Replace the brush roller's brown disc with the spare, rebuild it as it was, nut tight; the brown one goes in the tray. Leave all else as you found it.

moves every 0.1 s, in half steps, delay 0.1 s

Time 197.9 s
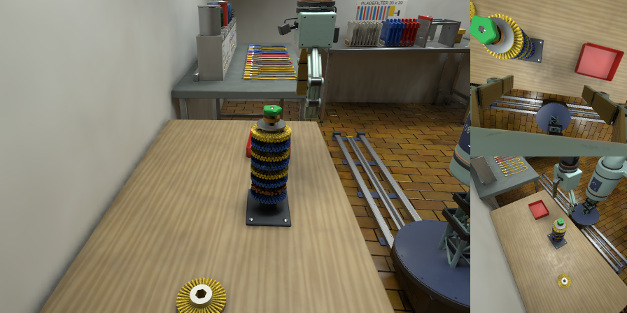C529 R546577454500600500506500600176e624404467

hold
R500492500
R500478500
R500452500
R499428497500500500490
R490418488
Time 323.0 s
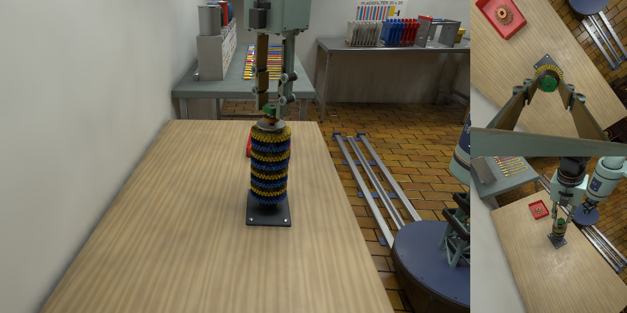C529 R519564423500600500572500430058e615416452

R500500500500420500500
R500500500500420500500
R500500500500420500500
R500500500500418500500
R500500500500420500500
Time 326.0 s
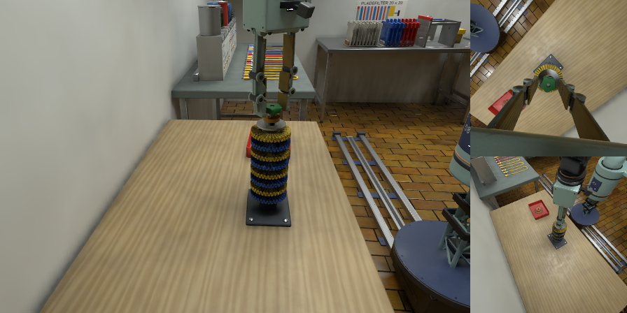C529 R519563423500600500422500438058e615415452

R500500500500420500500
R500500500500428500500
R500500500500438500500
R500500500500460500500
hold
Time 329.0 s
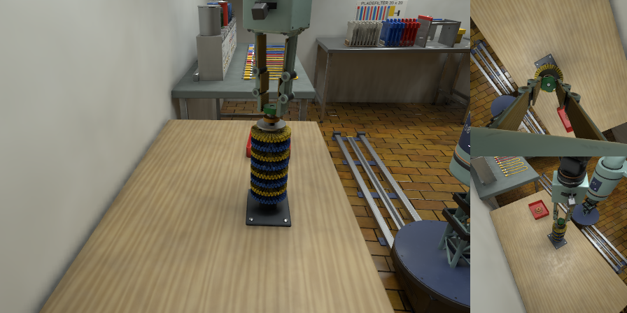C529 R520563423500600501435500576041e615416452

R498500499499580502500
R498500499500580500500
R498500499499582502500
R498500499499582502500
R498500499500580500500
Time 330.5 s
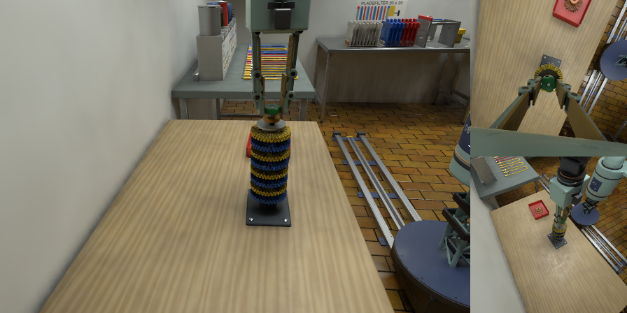C529 R520564423500600500600500503041e615416452

R500500500499582502500
R500500500500580500500
R500500500500580500500
R500500500500574500500
R500500500500562500500
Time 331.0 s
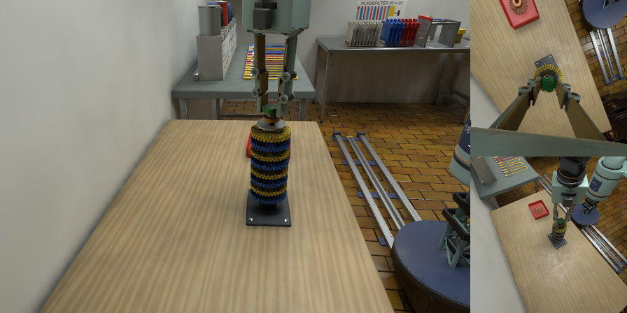C529 R519564423500600500573500432041e615416452

R500500500500542500500
R500500500500518500500
hold
hold
R500500500500500500517
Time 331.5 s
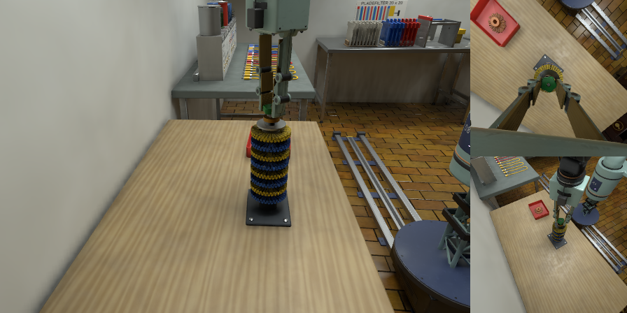C529 R519564423500600500548500412041e615416452

hold
hold
hold
R500500500500492500500
R500500500500462500500
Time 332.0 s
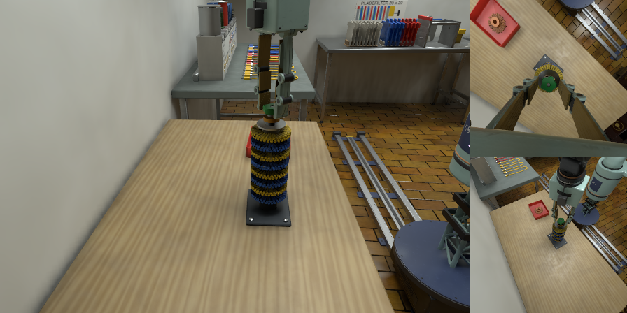C529 R519564423500600500548500412058e615416452

R500500500500432500500
R500500500500420500500
R500500500500418500500
R500500500500420500500
R500500500500420500500
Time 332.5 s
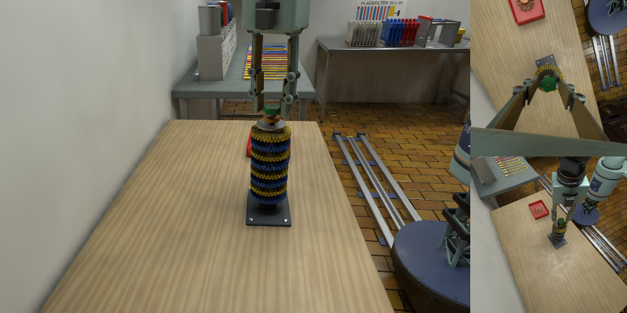C529 R519564423500600500588500453058e615416452

R500500500500418500500
R500500500500420500500
R500500500500420500500
R500500500500420500500
R500500500500420500500
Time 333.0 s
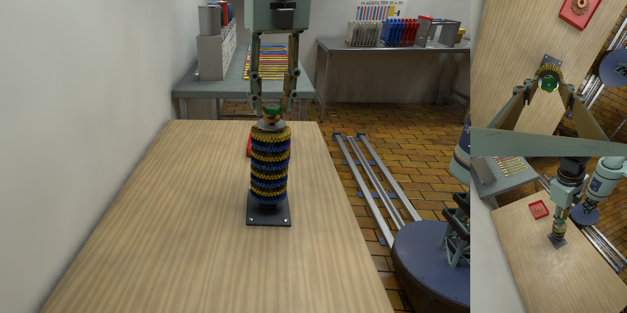C529 R519564423500600500596500528058e615416452

R500500500500418500500
R500500500500420500500
R500500500500420500500
R500500500500420500500
R500500500500420500500
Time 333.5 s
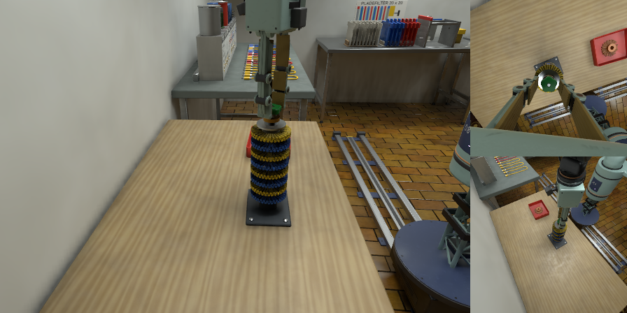C529 R519564423500600500549500587058e615416452

R500500500500420500500
R500500500500418500500
R500500500500418500500
R500500500500420500500
R500500500500420500500
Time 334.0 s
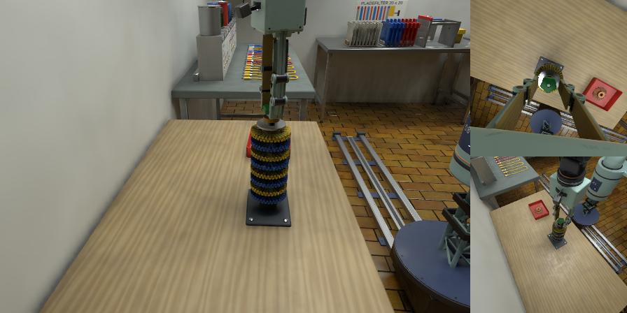C529 R519564423500600500473500596058e615416452

R500500500500420500500
R500500500502420501500
R500500500502420501500
R500500500500418500500
R499500502500420500500
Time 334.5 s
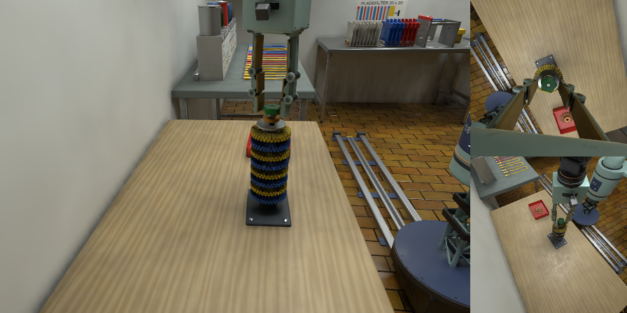C529 R519564423500600501410500544058e615416452

R500500500500420500500
R503500499500418500500
R500500500500418500500
R500500500500420500500
R500500500500420500500
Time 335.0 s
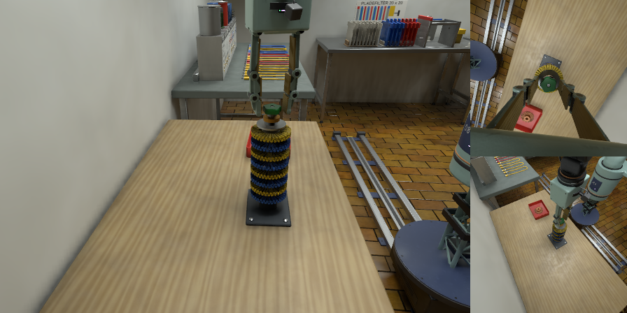C529 R520564423500600500403500475058e615415452

R500500500500420500500
R500498500500420500500
R500500500500420500500
R500500500500422500500
R500500500500430500500
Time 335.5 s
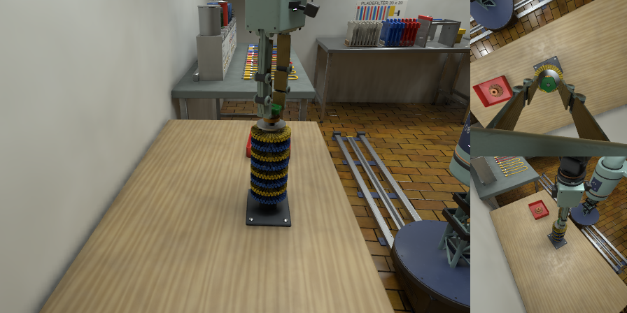C529 R520563423500600500448500415058e615415452

R500500500500444500500
R500500500500468500500
hold
hold
R500500500500500500470
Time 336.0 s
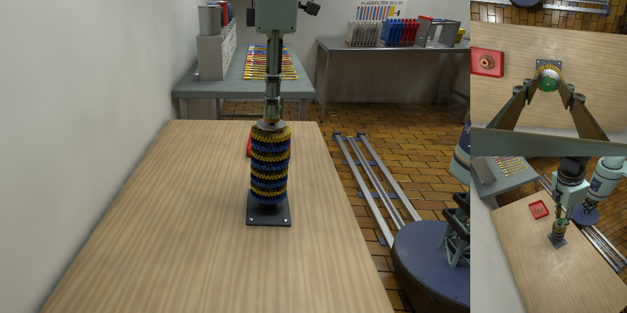C529 R519564423500600500488500401058e615415452

hold
hold
hold
R500500500
hold
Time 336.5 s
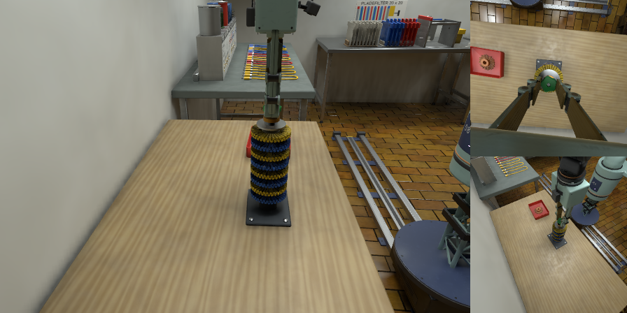C529 R519564423500600500488500401041e615415452

R500500500500506500500
R500500500500536500500
R500500500500566500500
R500500500500578500500
R500500500500580500500
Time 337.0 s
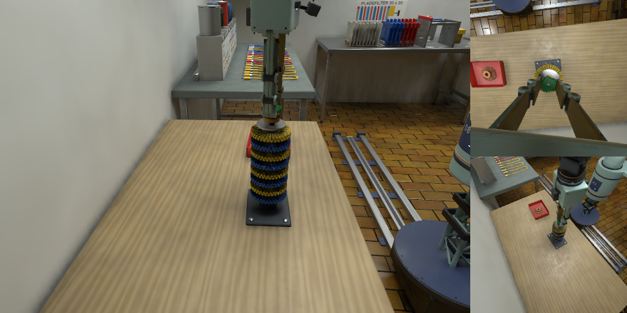C529 R520564423500600500462500407041e615415452

R501500498500582500500
R501500498500582500500
R500500500500580500500
R500500500500580500500
R500500500500580500500
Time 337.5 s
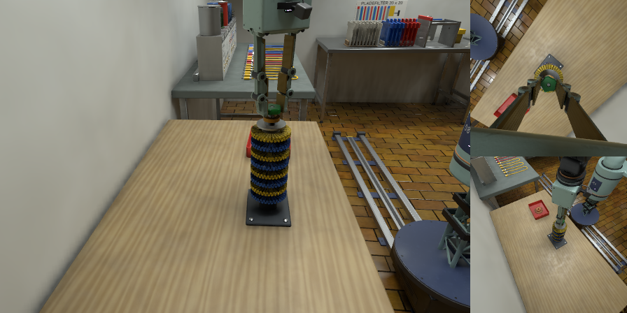C529 R520564423500600500408500460041e615415452

R501500498500582500500
R501500498500582500500
R498500499500580500500
R498500499500580500500
R498500499500582500500
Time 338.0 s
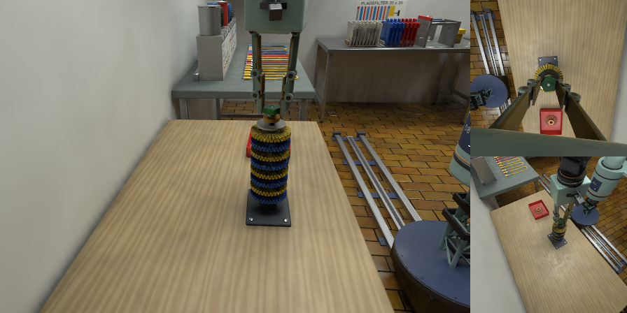C529 R520564423500600500407500536041e615416452

R498500499500580500500
R498500499499580502500
R498500499499582502500
R498500499499582502500
R498500499499582502500
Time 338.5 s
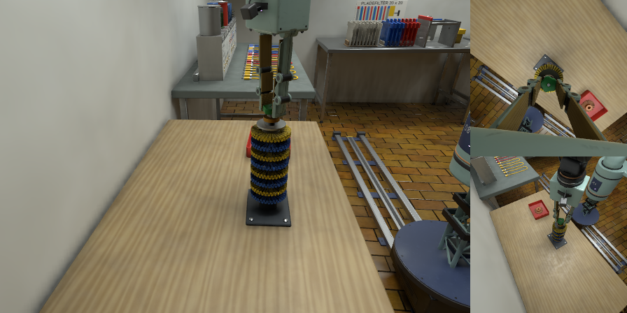C529 R520564423500600500466500594041e615416452

R498500499499580502500
R498500499499580502500
R498500499499580502500
R498500499499582502500
R498500499499582502500
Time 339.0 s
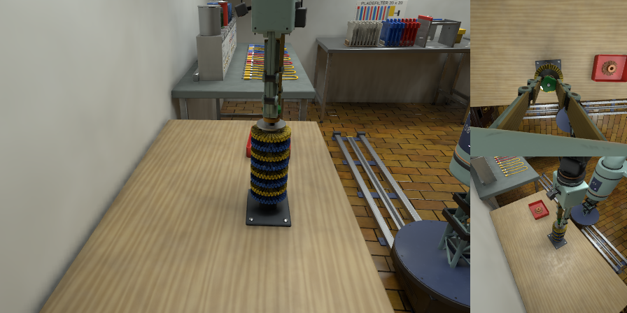C529 R520564423500600500534500594041e615416452

R498500499499580502500
R500500500499580502500
R500500500499582502500
R500500500500582500500
R500500500500580500500
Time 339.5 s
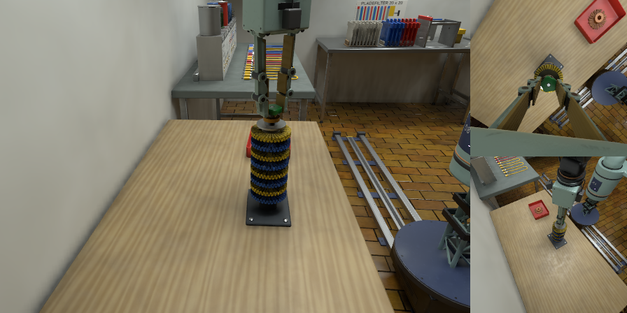C529 R520564423500600500593500536041e615416452

R500500500500580500500
R500500500500580500500
R500500500500582500500
R500500500500582500500
R500500500500580500500
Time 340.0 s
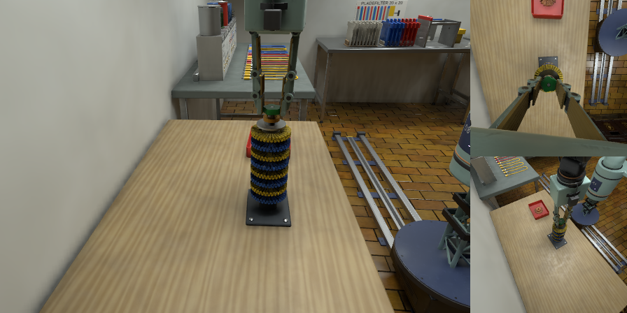C529 R520564423500600500595500467041e615416452

R500500500500578500500
R500500500500570500500
R500500500500558500500
R500500500500536500500
hold
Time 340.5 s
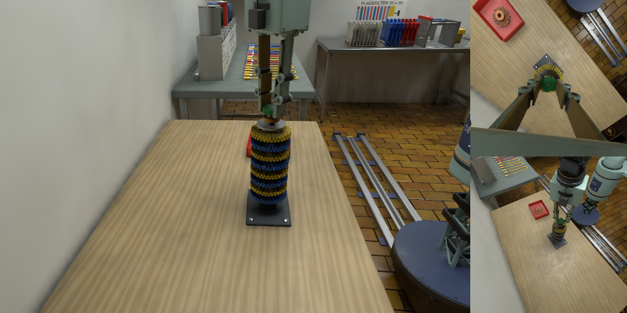C529 R520564423500600500553500415041e615416452

hold
R500500500500500500517
hold
hold
hold
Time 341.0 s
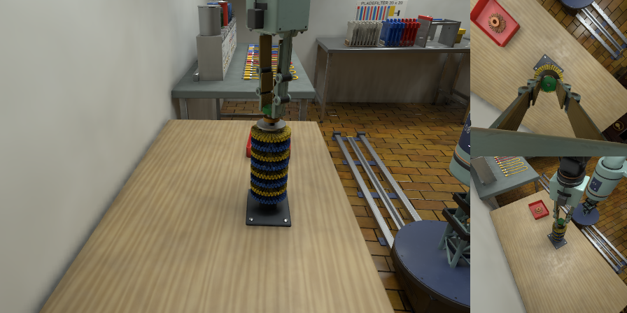C529 R520564423500600500547500412045e615416452

R500500500500496500500
R500500500500468500500
R500500500500436500500
R500500500502422501500
R500500500502420501500
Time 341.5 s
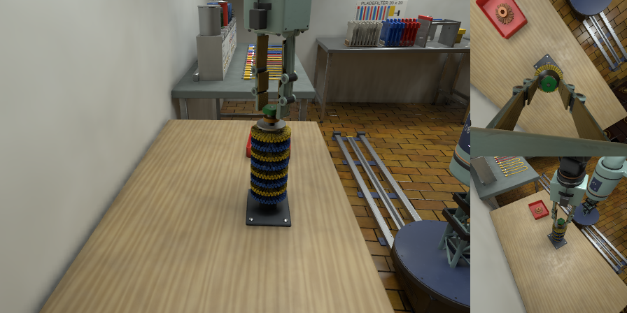C529 R520564423500600500567500426058e615416452

R500500500500418500500
R500500500500418500500
R500500500500420500500
R500500500500420500500
R499500502500420500500
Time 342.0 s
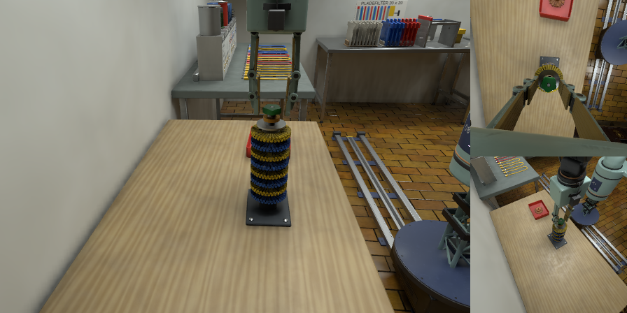C529 R520564423500600500600501495058e615415452

R500500500500420500500
R501500498500418500500
R500500500500418500500
R500500500500420500500
R500500500500420500500
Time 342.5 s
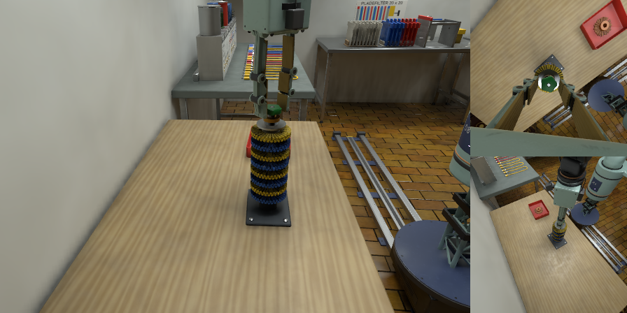C529 R520564423500600500575500566058e615415452

R500500500502420501500
R500500500502420501500
R500500500501420498500
R498500499501418498500
R500500500500418500500
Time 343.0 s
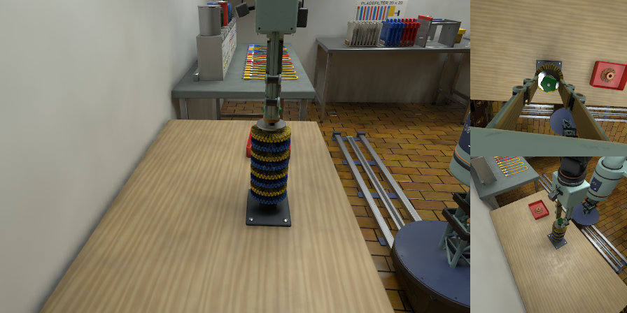C529 R519564423500600500500500600058e615416452

R502498501500420500500
R499500502500420500500
R498502499500420500500
R500500500500420500500
R502498501500418500500
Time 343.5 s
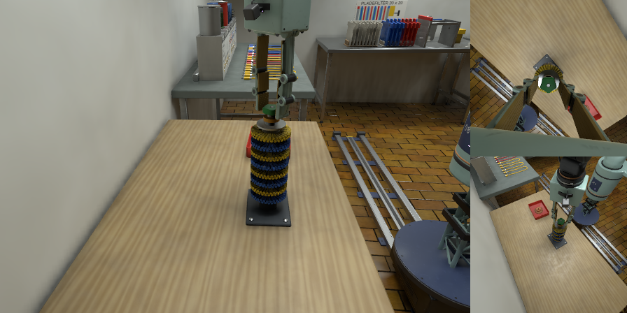C529 R519564423500600500430500571058e615416452

R500500500500418500500
R500500500500420500500
R500500500500420500500
R500500500500420500500
R500500500500420500500
